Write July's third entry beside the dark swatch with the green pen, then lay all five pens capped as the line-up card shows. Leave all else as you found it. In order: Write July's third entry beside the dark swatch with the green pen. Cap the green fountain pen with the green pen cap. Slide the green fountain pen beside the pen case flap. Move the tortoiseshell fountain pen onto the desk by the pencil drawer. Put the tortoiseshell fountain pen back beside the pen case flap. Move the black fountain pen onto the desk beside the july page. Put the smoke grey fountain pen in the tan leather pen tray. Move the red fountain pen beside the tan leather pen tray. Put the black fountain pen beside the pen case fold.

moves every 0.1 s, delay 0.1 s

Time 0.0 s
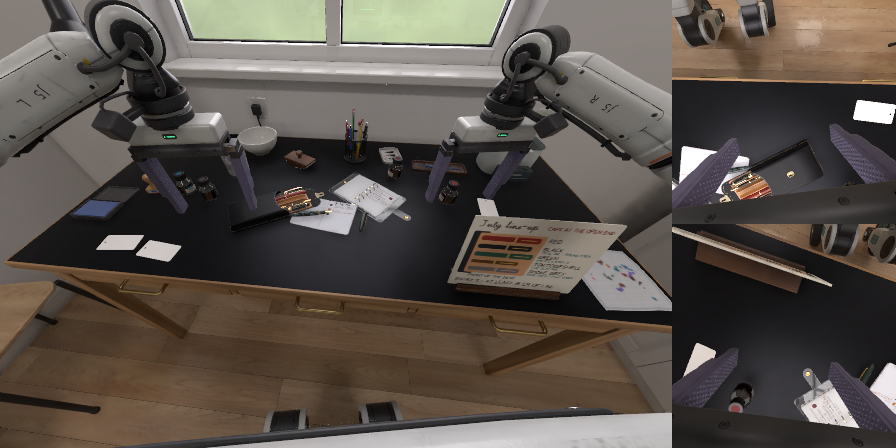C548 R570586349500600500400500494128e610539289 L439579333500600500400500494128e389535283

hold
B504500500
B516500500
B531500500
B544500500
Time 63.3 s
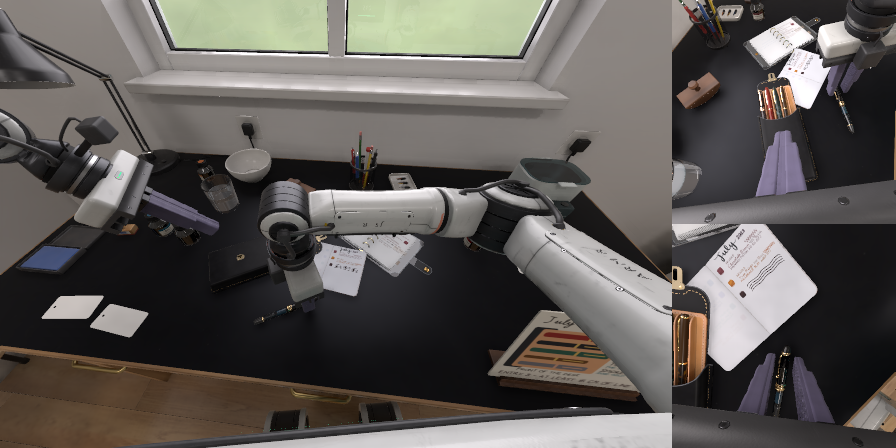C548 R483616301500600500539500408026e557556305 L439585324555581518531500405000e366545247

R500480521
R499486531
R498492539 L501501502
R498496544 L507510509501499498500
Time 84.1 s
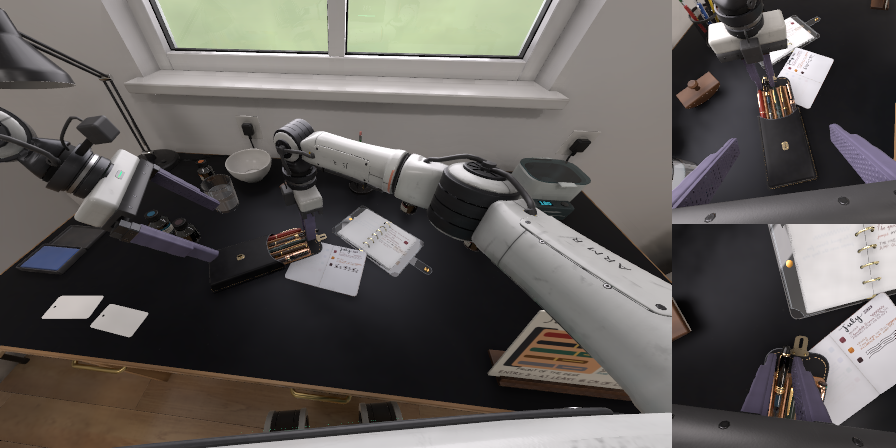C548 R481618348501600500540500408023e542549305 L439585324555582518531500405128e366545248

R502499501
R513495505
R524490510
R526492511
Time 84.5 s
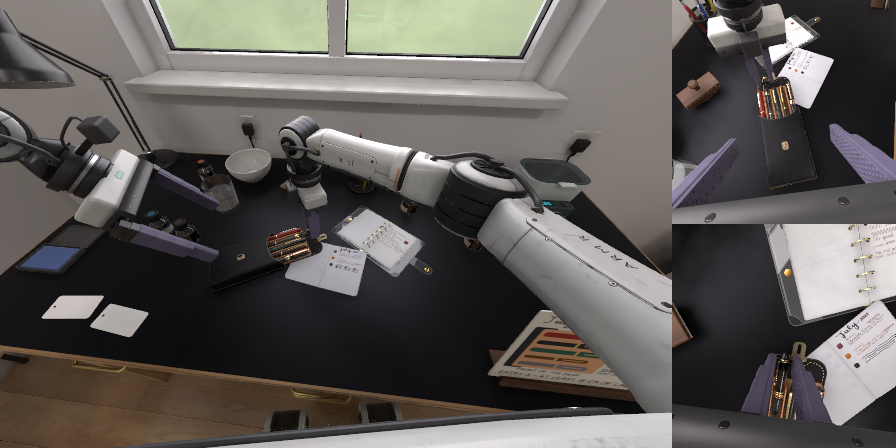C548 R485617350501600501539500408023e544548305 L439585324555582518531500405128e366545248

R521497508
R514504498
R505508488
R492507485
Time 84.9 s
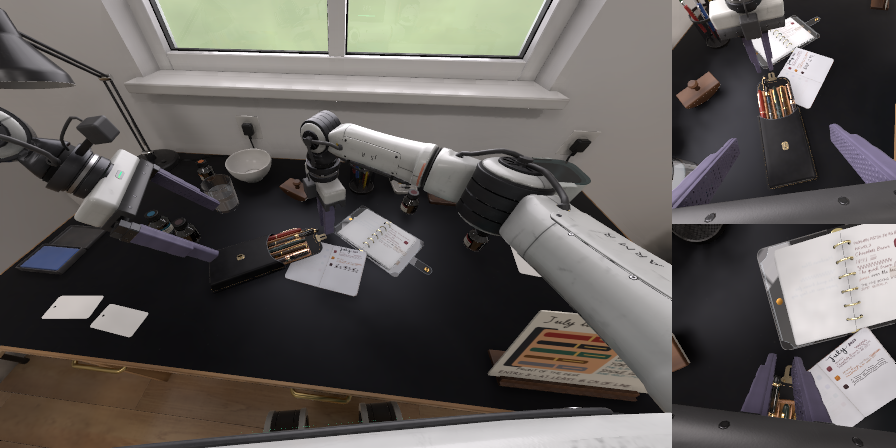C548 R493616351501600501539500408023e552548307 L439585324555582518531500405128e366545248

R481504488
R475502489
R477501490
R484500493
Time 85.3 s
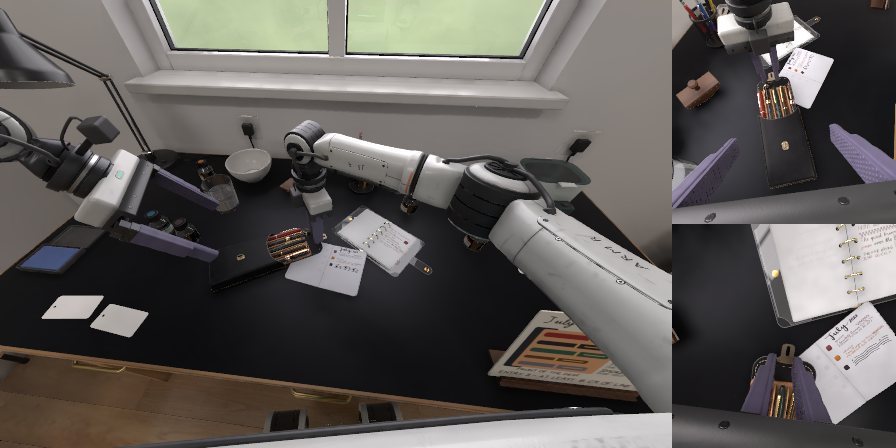C548 R484618345501600500540500408023e549549306 L439585324555582518531500405128e366545248

R492500497
R497500499
hold
hold
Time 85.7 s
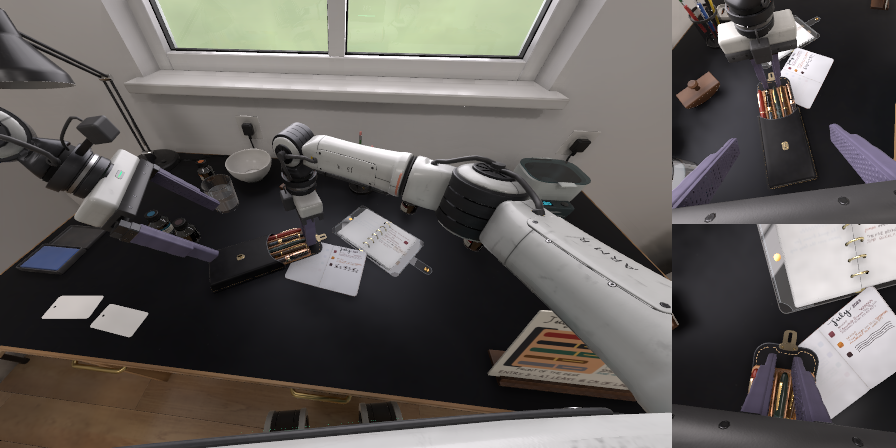C548 R481618344501600500539500408023e545549305 L439585324555582518531500405128e366545248

hold
R500500500
R502497501
R505491502
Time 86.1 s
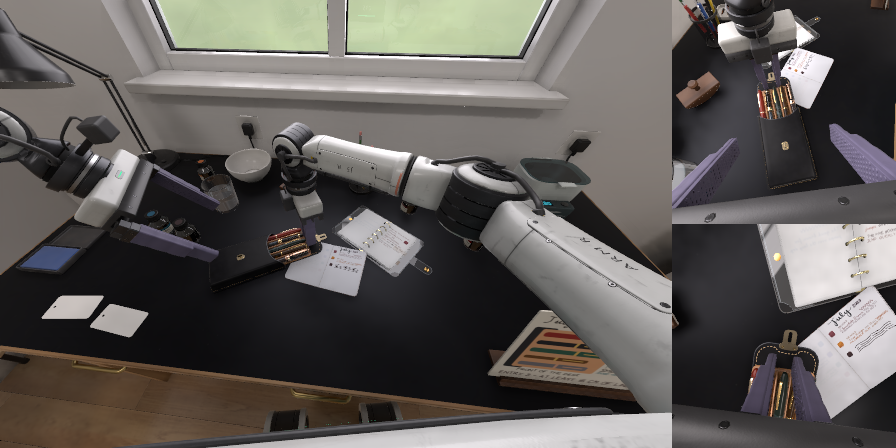C548 R481618344501600500539500408023e545549305 L439585324555582518531500405128e366545248

R512485501
R519480497
R528476492
R536475487
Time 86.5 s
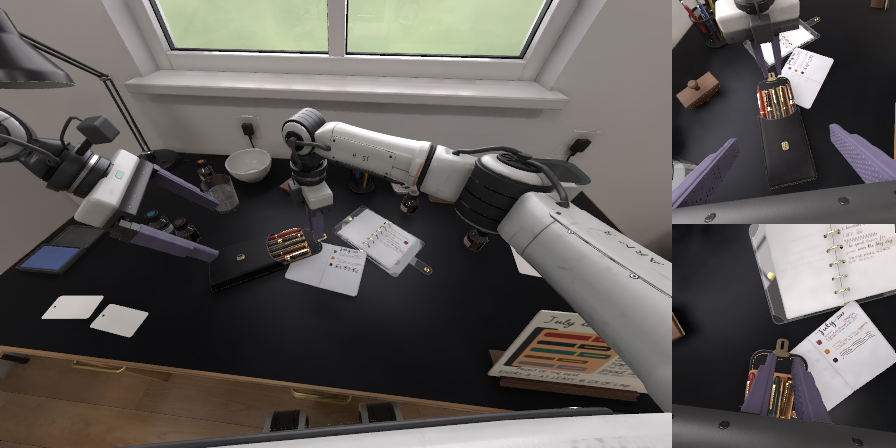C548 R488610343501600501539501408023e551547307 L439585324555582518531500405128e366545248

R543474483499500500540
R547473481499500500540
R550473480499500499540
R551474480499500499540e550484488
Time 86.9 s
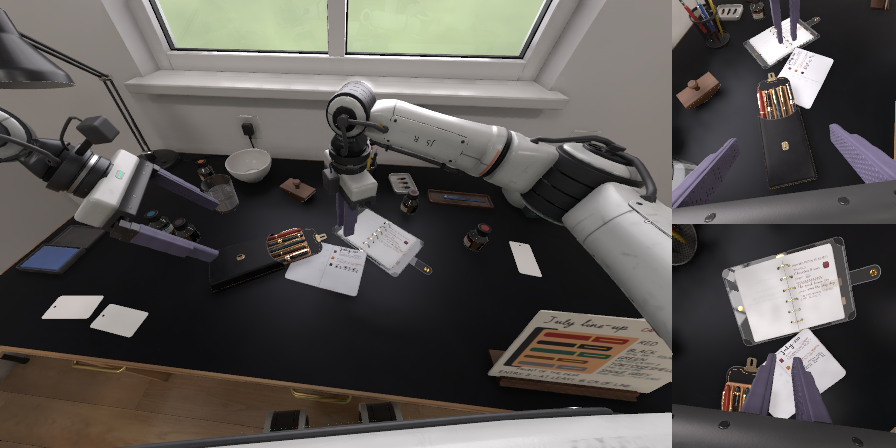C548 R507598336500600501539501408031e573543306 L439585324555582518531500405128e366545248

R549476480499500499540e547482485
R546477480499500499540e544480483
R541480483498500499540e538480481
R535484486498500499540e531486482
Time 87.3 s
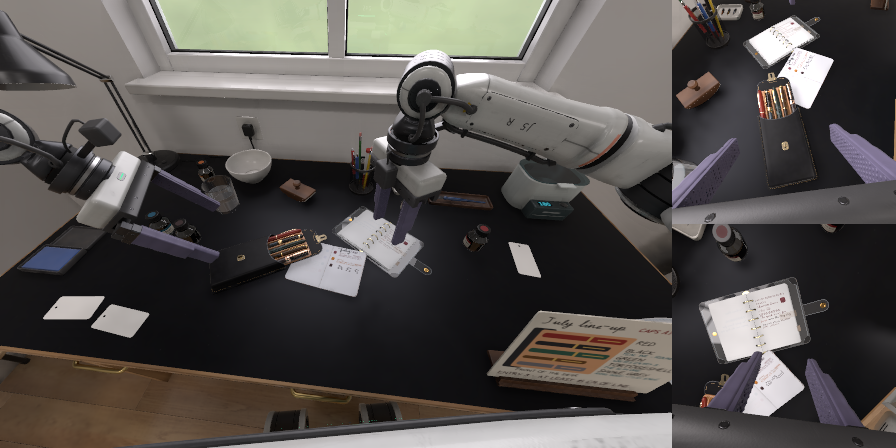C548 R528588327500600502540502408063e594536300 L439585324555582518531500405128e366545248

R524488490499500500540
R510495495499500500534
R502499499
hold
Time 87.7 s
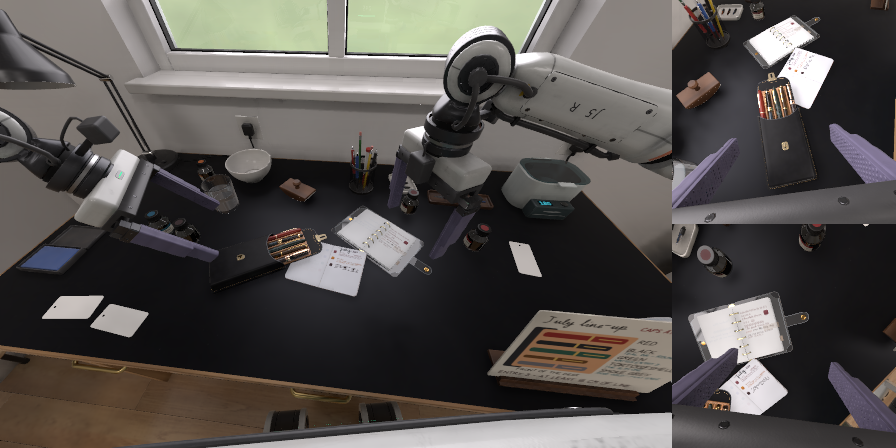C548 R537584324500600501539501408128e604532294 L439585324555582518531500405128e366545248

L500500500
hold
hold
hold
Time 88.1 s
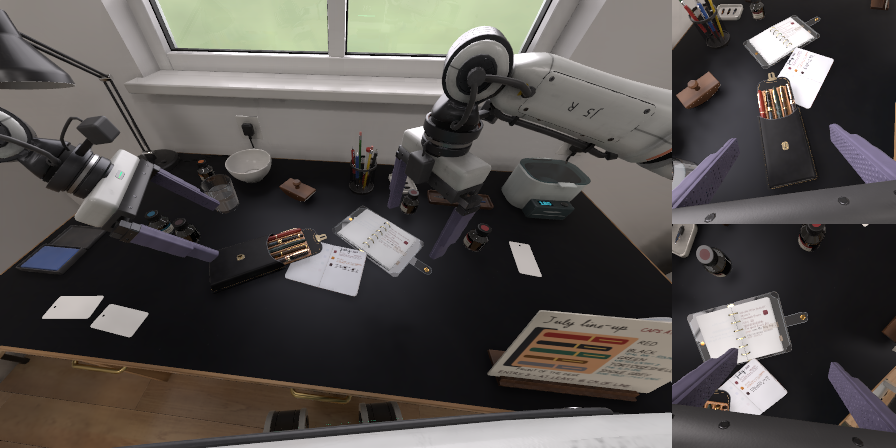C548 R537584324501600500540500408128e604532294 L439585324555582518531500405128e366545248

hold
hold
hold
hold
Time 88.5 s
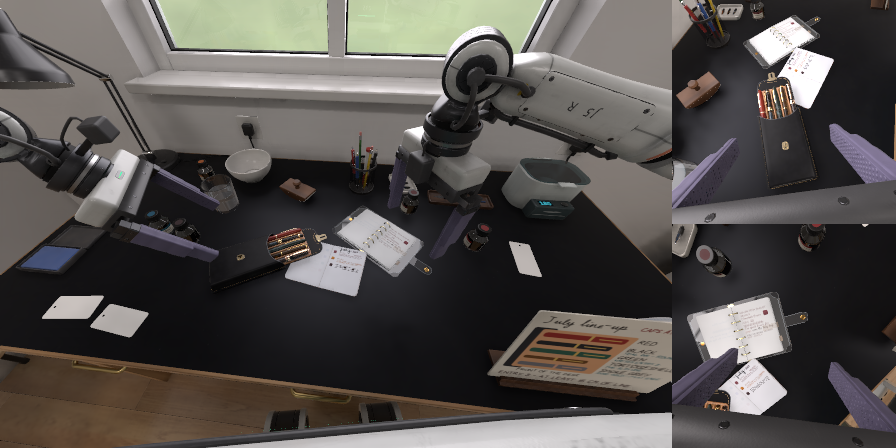C548 R537584324501600500539500408128e604532294 L439585324555582518531500405128e366545248

hold
hold
hold
hold
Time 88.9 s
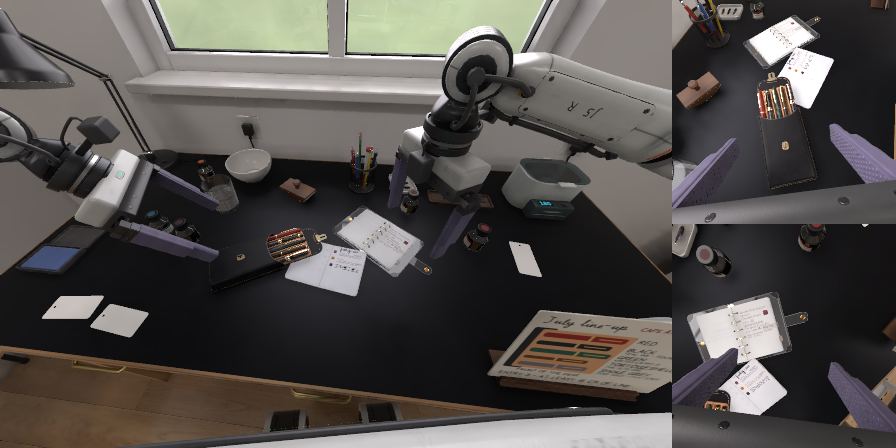C548 R537584324501600500539500408128e604532294 L439585324555582518531500405128e366545248

hold
hold
hold
hold
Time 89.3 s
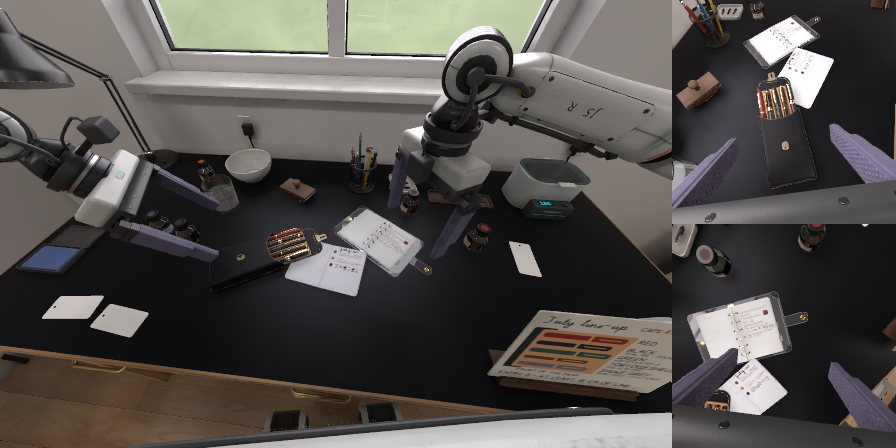C548 R537584324501600500539500408128e604532294 L439585324555582518531500405128e366545248

done
